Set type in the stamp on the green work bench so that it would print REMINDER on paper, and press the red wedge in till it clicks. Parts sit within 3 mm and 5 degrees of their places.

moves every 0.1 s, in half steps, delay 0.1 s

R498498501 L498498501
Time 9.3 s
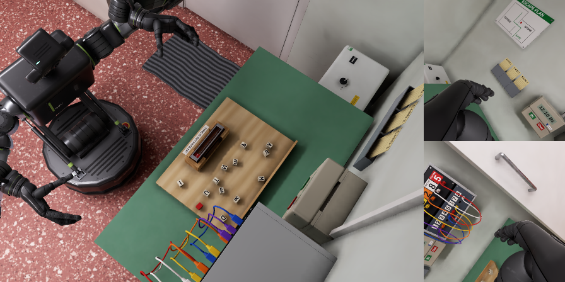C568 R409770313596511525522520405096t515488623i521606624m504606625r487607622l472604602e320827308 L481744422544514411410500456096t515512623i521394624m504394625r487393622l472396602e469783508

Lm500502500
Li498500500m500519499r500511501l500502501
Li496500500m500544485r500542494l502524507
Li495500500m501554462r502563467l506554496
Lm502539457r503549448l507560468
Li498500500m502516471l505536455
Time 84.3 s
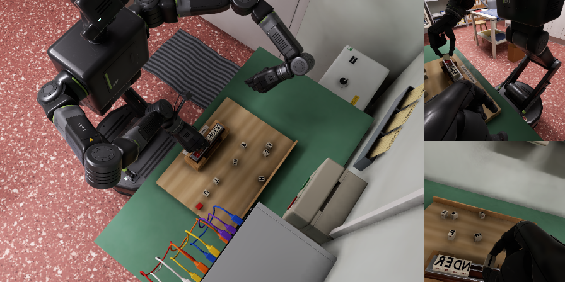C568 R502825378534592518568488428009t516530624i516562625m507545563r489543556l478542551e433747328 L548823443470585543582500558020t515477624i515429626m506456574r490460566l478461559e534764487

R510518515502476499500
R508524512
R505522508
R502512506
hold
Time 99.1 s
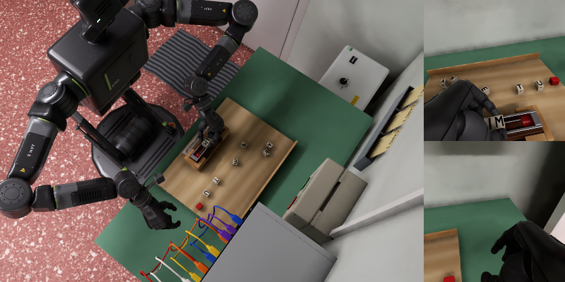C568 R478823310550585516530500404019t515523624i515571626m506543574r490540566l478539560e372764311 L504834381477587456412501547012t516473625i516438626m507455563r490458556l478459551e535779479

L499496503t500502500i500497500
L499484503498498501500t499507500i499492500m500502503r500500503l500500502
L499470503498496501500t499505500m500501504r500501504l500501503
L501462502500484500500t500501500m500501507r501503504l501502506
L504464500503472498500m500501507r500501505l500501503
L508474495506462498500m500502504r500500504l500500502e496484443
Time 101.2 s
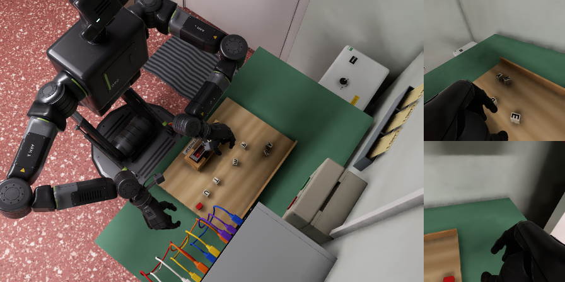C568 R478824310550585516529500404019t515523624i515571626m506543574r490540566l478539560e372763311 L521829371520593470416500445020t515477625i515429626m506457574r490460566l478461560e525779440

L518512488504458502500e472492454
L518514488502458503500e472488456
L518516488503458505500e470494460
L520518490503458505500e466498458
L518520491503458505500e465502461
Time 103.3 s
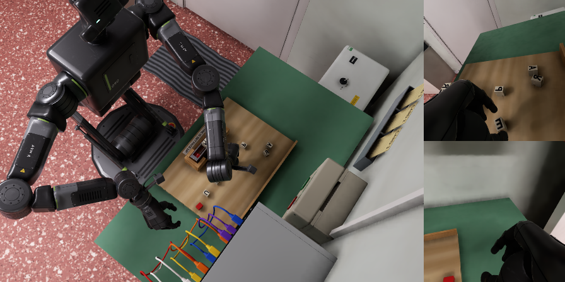C568 R478823310550585516530500404019t515523624i515571626m506543574r490540566l478539560e372763311 L532842365524597498488500401020t515477625i515429626m506457574r490460566l478461560e502783415

L497524509
L499520506t499497500i500506500
L499514503t499494500i500508500
L499508503i501508499
Lt500495500i501508499
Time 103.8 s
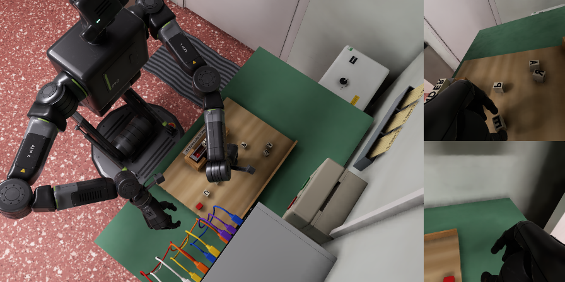C568 R478824310550585516530500404019t515523624i515571626m506543574r490540566l478539560e372763311 L532847366524597498488500401014t515474625i515433626m506457574r490460566l478461560e503786416

Lt501495500i501507500
L499498503497500499500t501498499i500503499
Lt501493498i501506498m500500499r500500499l500500498
Lt501488496i501510496m500500497r500500497l501500497
L499498503500500500500
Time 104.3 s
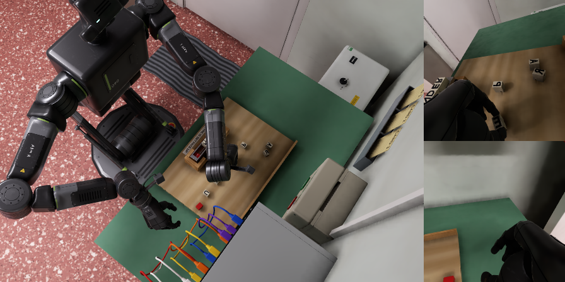C568 R478823310550585516530500404019t515523624i515571626m506543574r490540566l478539560e372763311 L532848366524597497488499401009t515472625i516438626m506457574r490460566l478461559e503787417

Lt501487497i502512497m500500497r500500497l501499497
L499496503m500500497r500500497
L498488504500504500500i502512496m500500497r500500497l500500498
L496480505500512500500m500500497r500500497l500500498
L493470507500522500500
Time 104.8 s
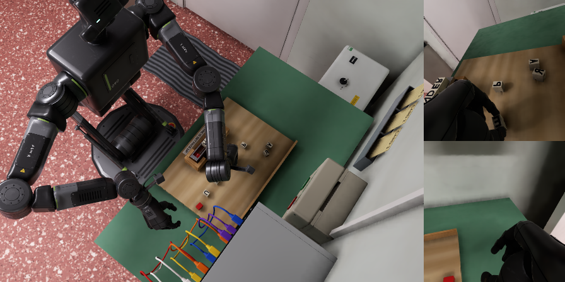C568 R478824310550585516530500404019t515523624i515571626m506543574r490540566l478539560e372763311 L531847366524597497488500401008t515470624i516439626m506456569r490460561l479460555e503787417

L488466508502532499500m500500497r500499497l500499498
L487466509503540501500e534470523
L485466507504542500500m500500497l500499498
L484468508503544501500m500499498r500499499
L484468508502542499500
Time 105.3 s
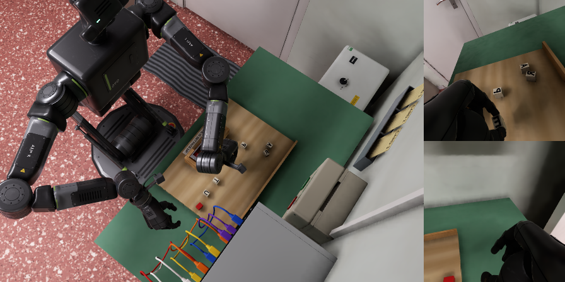C568 R478823310550585516530500404019t515523624i515571626m506543574r490540566l478539560e372763311 L529840367523597492462501407008t515471624i516439625m506456565r490459557l478459552e511781423

L485470507502542499500
L485470507502542499500m500499499r499499499
L484470508502544499500
L482472509502544499500
L481476507502544499500e518470524
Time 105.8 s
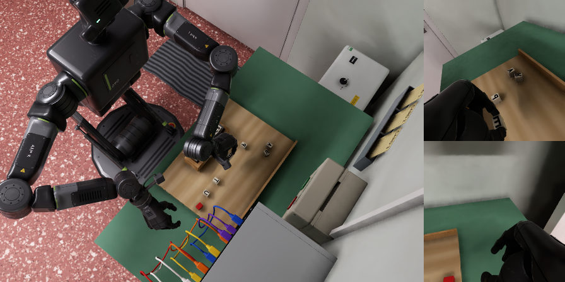C568 R478823310550585516530500404019t515523624i515571626m506543574r490540566l478539560e372763311 L525834368520597486433503426009t515471624i516439625m506455563r490458556l478459551e518775430

L481478507502542499500e516468525
L479480509501542497500
L478482510501542497500
L478484510501544497500
L478484510502544499500
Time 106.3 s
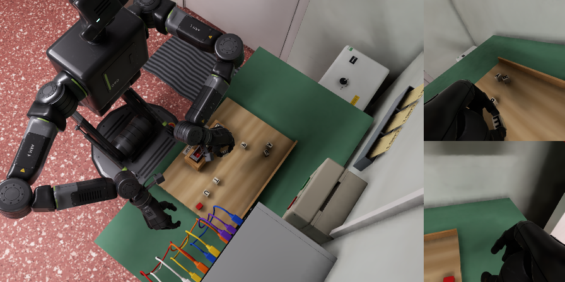C568 R478823310550585516530500404019t515523624i515571626m506543574r490540566l478539560e372763311 L520829369515597480410505458009t515471624i516439625m506454563r490457556l478459551e523767438

L476486511502542499500
L473488510501542497500
L472492508501544497500e512480526
L473494510501544497500
L472494511499544498500
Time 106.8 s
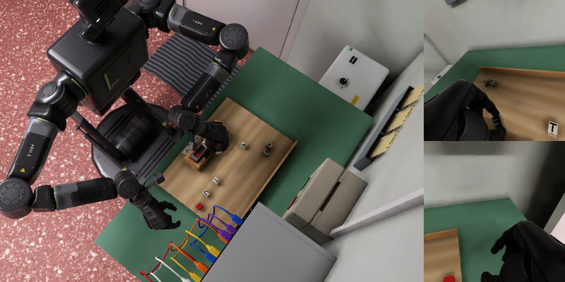C568 R478824310550585516530500404019t515523624i515571626m506543574r490540566l478539560e372763311 L514826371510597477401507489009t515471624i516439625m506454563r490457556l478459551e526764443

L472494511499542498500
L469494511499542498500
L469496511499542498500e510488530
L469496511499544498500
L470496510499544498500
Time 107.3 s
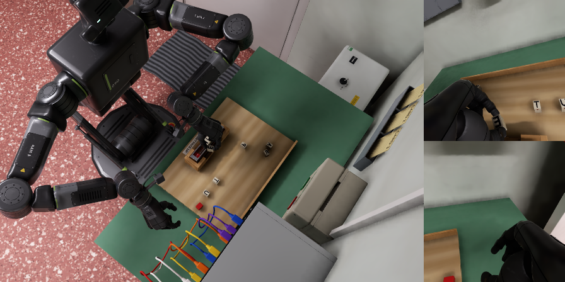C568 R478823310550585516530500404019t515523624i515571626m506543574r490540566l478539560e372763311 L507826373503597474403509524009t515471624i516439625m506454563r490457556l478459551e529762450

L470498510499544498500
L472498511499542498500
L479506511499534498500e510502530
L489516512499524498500e508506523
L496524512e508510516
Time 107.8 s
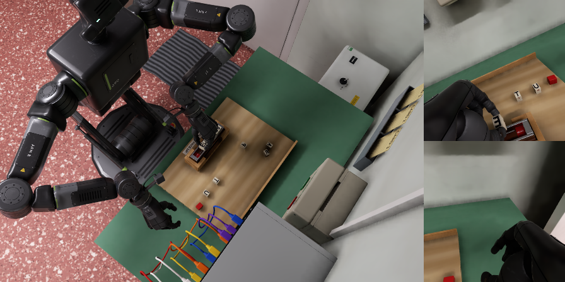C568 R478824310550585516530500404019t515523624i515571626m506543574r490540566l478539560e372763311 L500826374496596474417511555009t515471624i516439625m506454563r490457556l478459551e531761458

L503522512e504512509
L501514509498502501500
hold
hold
hold
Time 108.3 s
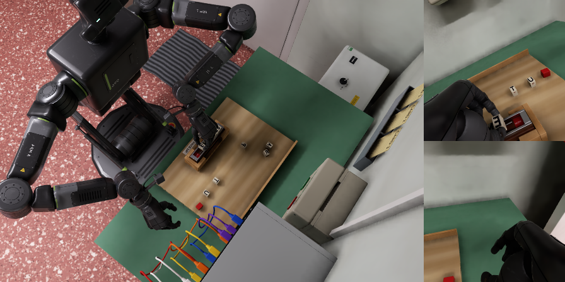C568 R478824310550585516530500404019t515523624i515571626m506543574r490540566l478539560e372763311 L500830376494596474421511560009t515471624i516439625m506454563r490457556l478459551e532763461

L505500504499496498500
L508504505498494497500
L506508506
L500506504500498500500
L500504504
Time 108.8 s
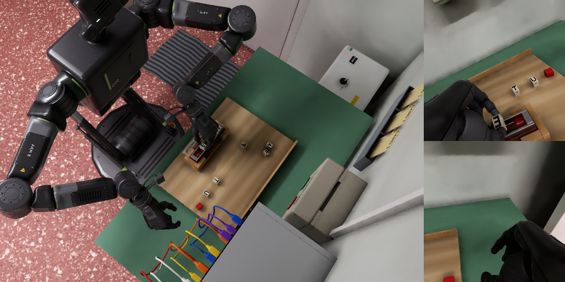C568 R478824310550585516530500404019t515523624i515571626m506543574r490540566l478539560e372763311 L501831376496596473419513558009t515471624i516439625m506454563r490457556l478459551e532764461

L499502503502498503500
L499502503504500507500
L501502502509500511500
L506504501510500512500
L506506501510500512500
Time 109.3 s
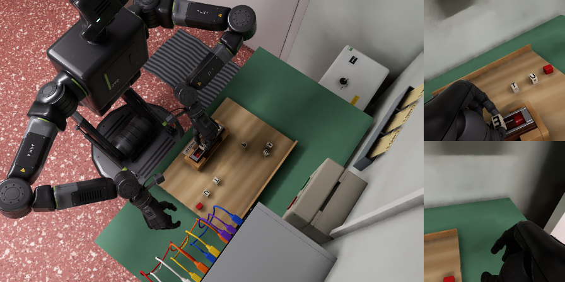C568 R478823310550585516530500404019t515523624i515571626m506543574r490540566l478539560e372763311 L501832376491597477419506558009t515471624i516439625m506454563r490457556l478459551e532764461

L505508504505500508500
L505510504
L503510505
L503510505t500487496i501509497
hold
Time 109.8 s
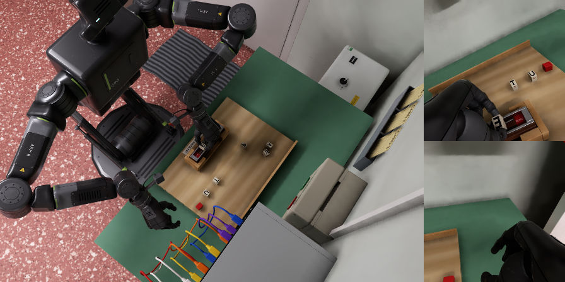C568 R478823310550585516530500404019t515523624i515571626m506543574r490540566l478539560e372763311 L501833376487597480418501558010t515472625i516440625m506454563r490457556l478459551e533764462

hold
hold
L502500506498500497500
L499490506496500493500e498492497
L499486506492500488500e496490493
L495484503490500485500
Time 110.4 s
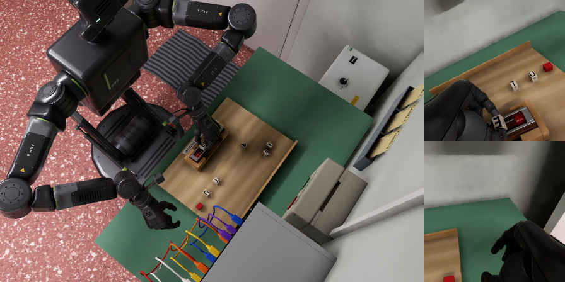C568 R478824310550585516530500404019t515523624i515571626m506543574r490540566l478539560e372763311 L501832377489597478419503558010t515472624i516440625m506454563r490457556l478459551e533764462

L494486502492500488500
L491492501
hold
hold
hold
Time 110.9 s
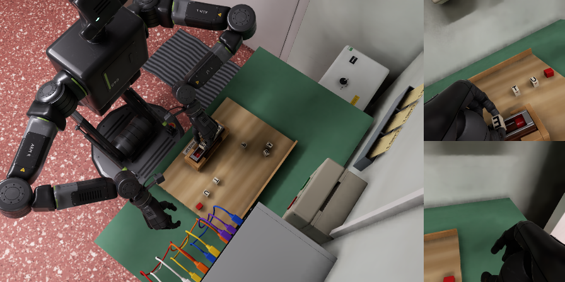C568 R478824310550585516530500404019t515523624i515571626m506543574r490540566l478539560e372763311 L500830376495597474419512558009t514471624i516439625m506454563r490457556l478459551e532763460

hold
L499502503500498504500
L499506503502496506500
L499510503502496506500t502486497
L499508503
L499506503499498503500
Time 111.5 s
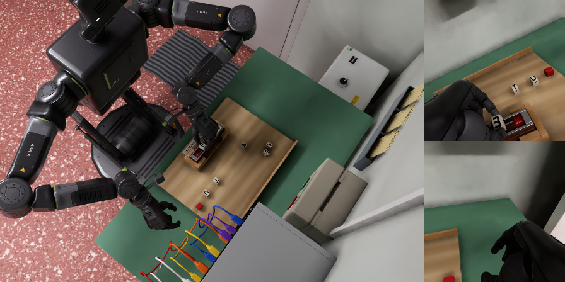C568 R478823310550585516530500404019t515523624i515571626m506543574r490540566l478539560e372763311 L500831376493597475418509556009t514471624i516439625m506454563r490457556l478459551e532764460

L498502504502500503500
L500502504504500507500
L502502503508500512500
L506504501509500513500
L507506500510500512500
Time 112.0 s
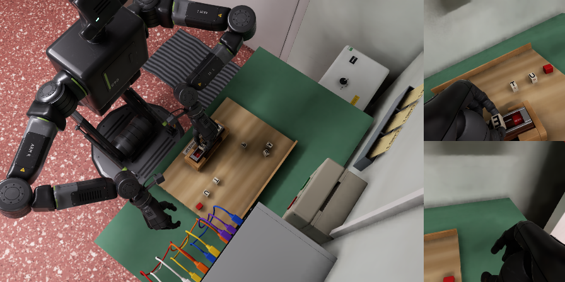C568 R478823310550585516530500404019t515523624i515571626m506543574r490540566l478539560e372763311 L500832376489597477417504556009t515470624i516438625m506454563r490457556l478459551e532764461

L507510503507500507500
hold
L503512505
L503512505
hold
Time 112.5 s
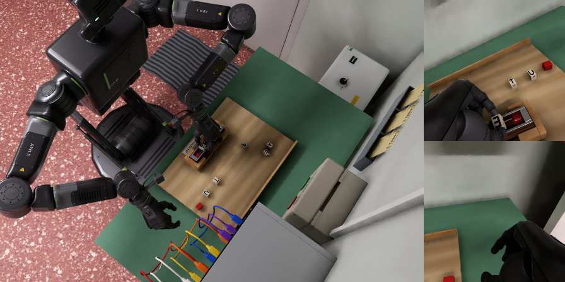C568 R478823310550585516530500404019t515523624i515571626m506543574r490540566l478539560e372763311 L501833376484597481417497556010t515472625i516440624m506454563r490457556l478459551e532764462

hold
hold
L503500505499500498500t501486496i501508498
L502492506497498495500e499490498
L500486504492498488500
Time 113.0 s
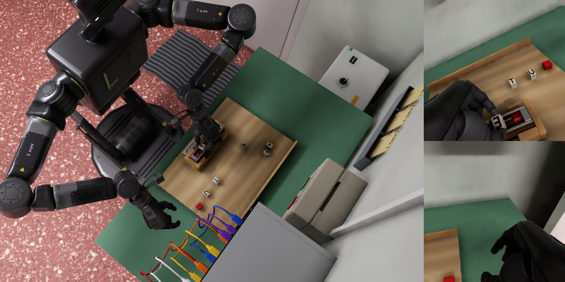C568 R478823310550585516530500404019t515523624i515571626m506543574r490540566l478539560e372763311 L501833376484597481417497556010t515472625i516440624m506454563r490457556l478459551e532764462

L497484502490498485500
L496486500492500488500i501511497
L496490500496500493500
hold
hold
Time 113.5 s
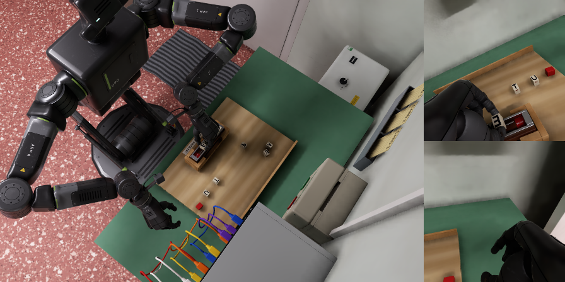C568 R478823310550585516530500404019t515523624i515571626m506543574r490540566l478539560e372763311 L501830376492597476417507555009t515470624i515438626m506454563r490457556l478459551e532763460

hold
L496502505499506498500
L494506506499510498500
L494510506499510498500
L499508506
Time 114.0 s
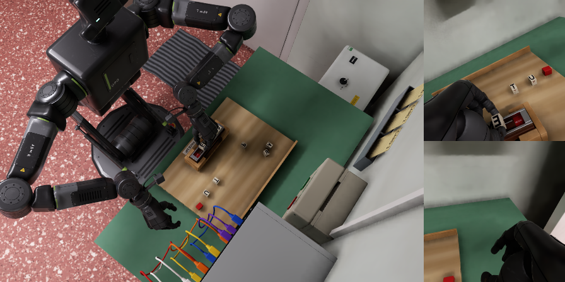C568 R478823310550585516530500404019t515523624i515571626m506543574r490540566l478539560e372763311 L500831376492597476419508559009t515470624i515438626m506454563r490457556l478459551e532763461

hold
L499502503502500503500
L499502503505500508500
L501502502508500512500
L506502501508500512500t500489497i502513496
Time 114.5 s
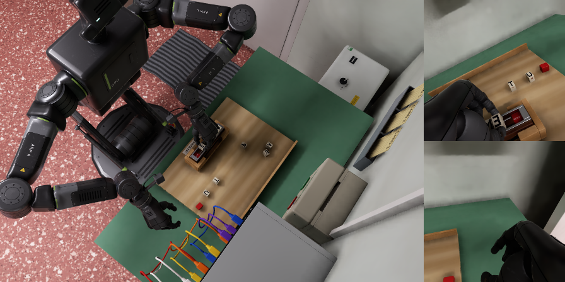C568 R478824310550585516530500404019t515523624i515571626m506543574r490540566l478539560e372763311 L500833377489597478420505560009t515470624i515438626m506454563r490457556l478459551e532764462

L506504501508500512500
L504504502505500508500
L502504503
L502504503
hold
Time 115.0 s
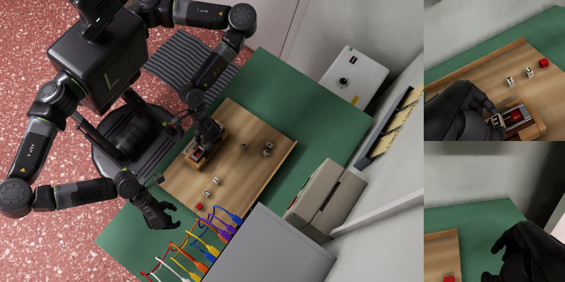C568 R478824310550585516530500404019t515523624i515571626m506543574r490540566l478539560e372763311 L500834377482597482420496560009t515470624i515438626m506454563r490457556l478459551e533764463

L500500504
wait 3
L499500503502500499500t500492498i502509498
Lt500497499i501503499
Lt500501500i500499500e497490492
L499498503t500501500i499499500
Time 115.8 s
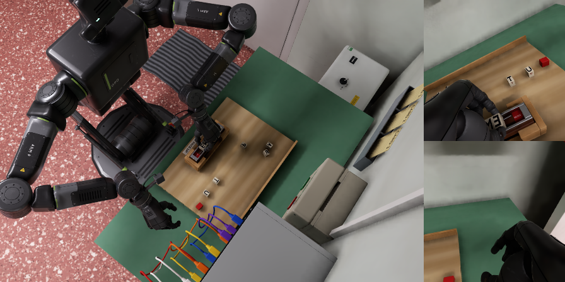C568 R478823310550585516530500404019t515523624i515571626m506543574r490540566l478539560e372763311 L501834377483597483420496560010t515470624i516437626m506454563r490457556l478459551e533764463

Lt499502500i499498500
L499494503t500502500i500498500
L499482503t500505500i500494500m500500502r500501501l500501501
L504468502i500494500m500502506r500503503l500501504
L530458502501506497500m500501504r500502506l500501503
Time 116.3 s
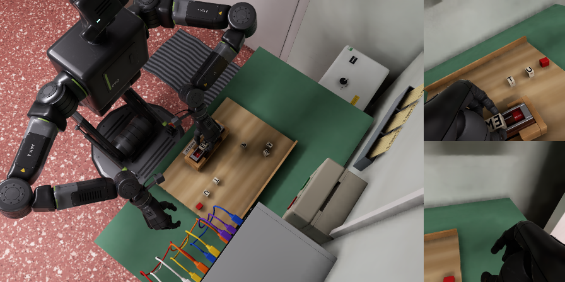C568 R478823310550585516530500404019t515523624i515571626m506543574r490540566l478539560e372763311 L501833377483597483420496560017t515475624i515432626m506455564r490458557l478459552e532763462

L560460501504514495500m500501507l501501506
L594470501506520491500m500502504l501501504
L611484502508522490500m500501504r500500502l501501504e503484546
L621496503510522489500m500500502r500500502e502488537
L621504503508522490500m500500502r500500502e502498529
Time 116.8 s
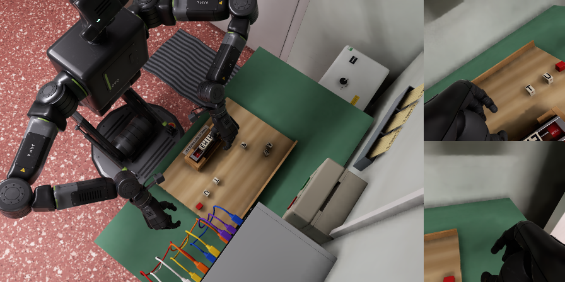C568 R478823310550585516530500404019t515523624i515571626m506543574r490540566l478539560e372763311 L519827377486598489428497569019t515477624i515429626m506457572r490460563l479461559e533758471

L618512502507522488500m500499502r500500502e503508515
L614524503507522488500e504516509
L612536504506522487500e503520498
L605546504506522487500
L589548502504520488500
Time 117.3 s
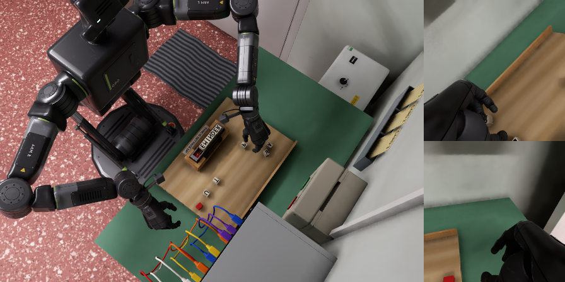C568 R478824310550585516530500404019t515523624i515571626m506543574r490540566l478539560e372764311 L549833377495600498443499582019t515477624i515429626m506457574r490460565l479461560e534761474

L570546502503516491500
L547534503502512492500
L530522502501508494500
L513510501
L504502502
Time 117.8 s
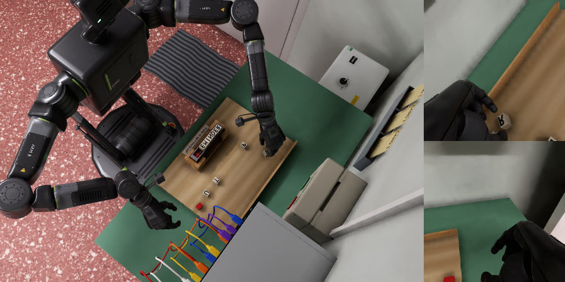C568 R478823310550585516530500404019t515523624i515571626m506543574r490540566l478539560e372764311 L561841377500600500451500587019t515477624i515429626m506457574r490460565l479461560e534766472

hold
hold
L502500499
L502506496
L504516495
L504522495499502498500
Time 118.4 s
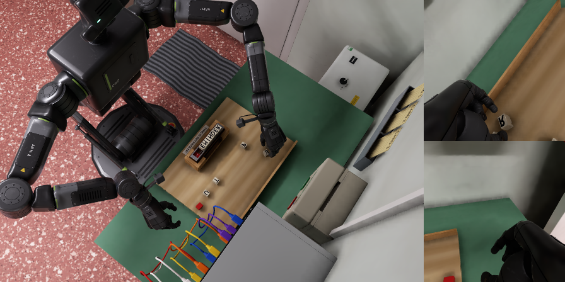C568 R478823310550585516530500404019t515523624i515571626m506543574r490540566l478539560e372764311 L561842377500600500451500587019t515477624i515429626m506457574r490460565l479461560e534767471

L503524498
L500520500t500498500i500504499
L498514501t500496500i500507499
L498508501t500496500i500505500
Lt500496500i500504500
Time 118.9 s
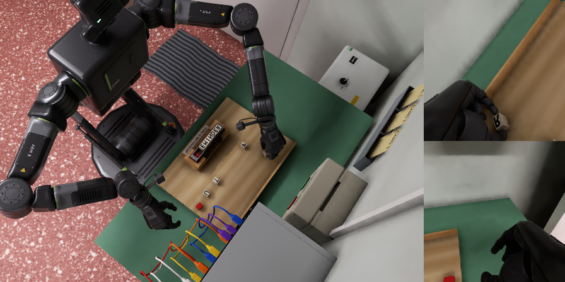C568 R478823310550585516530500404019t515523624i515571626m506543574r490540566l478539560e372764311 L562847376501600500451500587014t515474624i515433625m506457574r490460565l479461560e534771469

Lt500496500i500504500
Lt500496500i500505500
Lt500499500i500502500
Lt500497499i500503499
Lt500493498i501507498m500500497r500499498l500499498
Lt501489497i502510497r500500497l501500497
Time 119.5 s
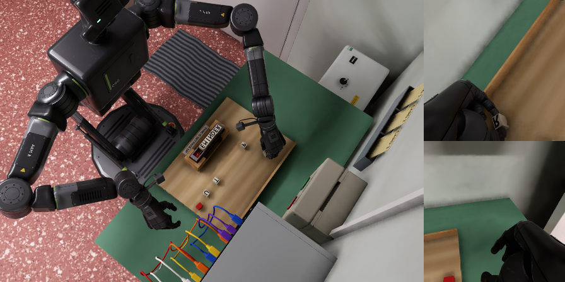C568 R478823310550585516530500404019t515523624i515571626m506543574r490540566l478539560e372764311 L562848376501600500451501587010t515471624i515437626m506456574r490460565l479461560e534771469

Lm500500497r500500497l501500497
L497490502500504500500t501489497i501511497m500500497r500500497l501499497
L494480502500510500500m500500497r500500497l501499497
L486470500498520501500m500500497r500500497
L478468500497530499500m500500497r500499497l500500498e501492513
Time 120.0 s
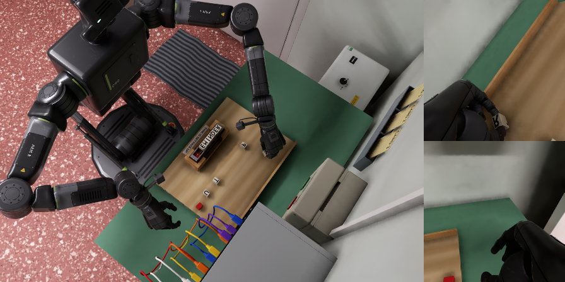C568 R478823310550585516530500404019t515523624i515571626m506543574r490540566l478539560e372764311 L562847376501600500454500589008t515470624i515438625m506456569r490460561l479460555e534770470

L472466501497538499500e501494516
L472468501497542499500m500500497r500499498l500500498
L469468501498544501500
L471470500498544501500
L471470500498542501500m500499498r500499499l500499499
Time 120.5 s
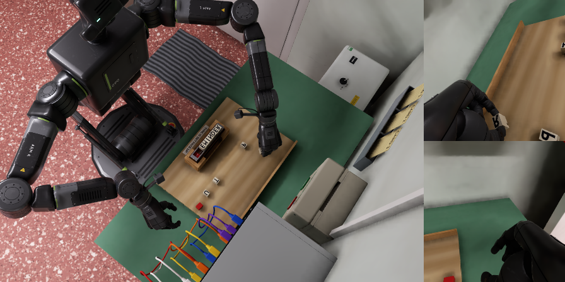C568 R478823310550585516530500404019t515523624i515571626m506543574r490540566l478539560e372763311 L555839375500600498485502599008t515470624i515438625m507456565r490459557l479460552e535771474

L471472500497542499500
L469474501497544499500
L469474501497542499500r499499499l500499499
L467478500498542501500e500506486
L467480500498542501500
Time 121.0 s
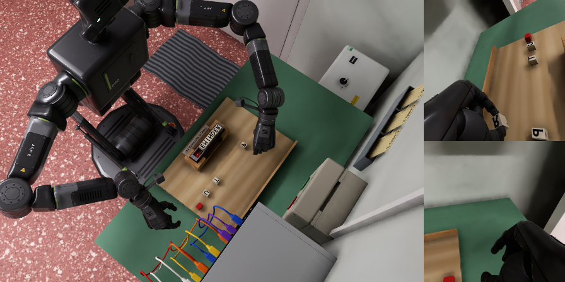C568 R478823310550585516530500404019t515523624i515571626m506543574r490540566l478539560e372763311 L548833375500600496519504598008t515470624i515438625m507455563r490458556l478458551e535774473

L467482500498542501500
L467480500498542501500
L466484498498542501500
L466486498498542501500
L464488499498544501500
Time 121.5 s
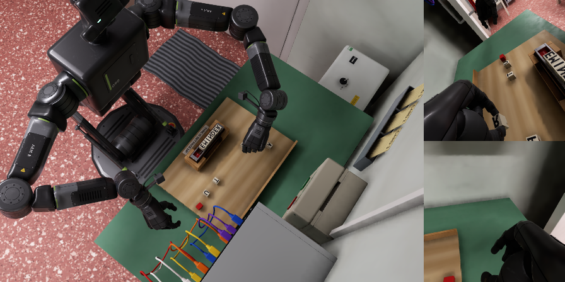C568 R478823310550585516530500404019t515523624i515571626m506543574r490540566l478539560e372764311 L541829374498600495549505587008t515470624i515438625m507455563r490457556l478458551e534776470

L464488499498542501500
L464490499498542501500e493498467
L461492499498542501500
L463490498499542503500
L462492501501542502500
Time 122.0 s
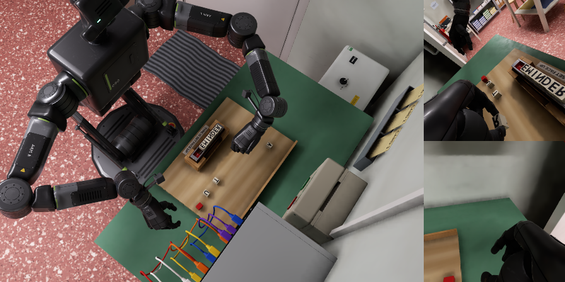C568 R478823310550585516530500404019t515523624i515571626m506543574r490540566l478539560e372763311 L533827373495600495576507565008t515470624i515438625m507455563r490457556l478458551e533777462

L462494501501542502500
L462494501498542501500
L461496499499542503500
L461494499499542503500
L460496497501542502500e480496451
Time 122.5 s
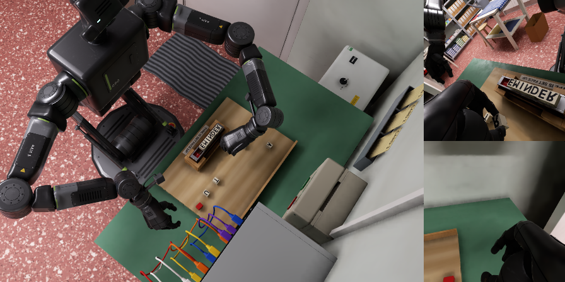C568 R478824310550585516530500404019t515523624i515571626m506543574r490540566l478539560e372763311 L523826373492600497594508532008t515470624i515438625m507455563r490457556l478458551e529778451

L461496499498542501500e482494457
L461496499498542501500e481494455
L461498499501542502500
L461498499501542502500
L461498499501540502500
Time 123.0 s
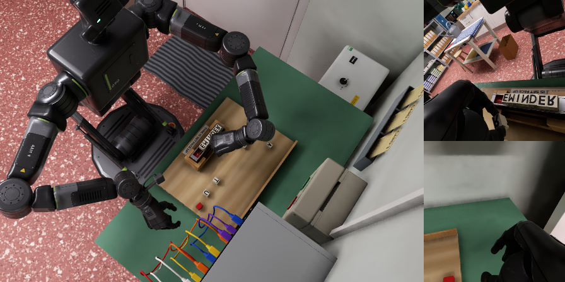C568 R478824310550585516530500404019t515523624i515571626m506543574r490540566l478539560e372763311 L513826372490600500599510498008t515470624i515438625m507455563r490457556l478458551e525777440

L460496500501542502500
L460496500501542502500
L460496500501542502500
L461498499501542502500e467494457
L461498499501542502500e467492457
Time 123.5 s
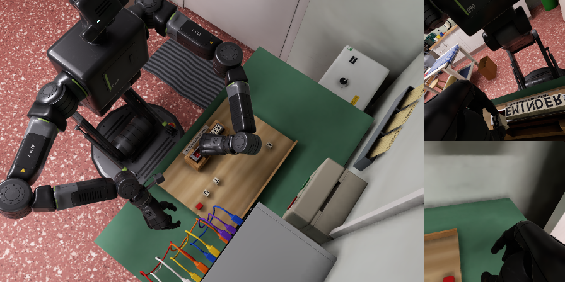C568 R478823310550585516530500404019t515523624i515571626m506543574r490540566l478539560e372763311 L504825371489599504593511464008t515470624i515438625m507455563r490457556l478458551e518778430

L463498498501540502500
L471506502501532502500
L483516506500522500500
L495524510500512500500
L502522511
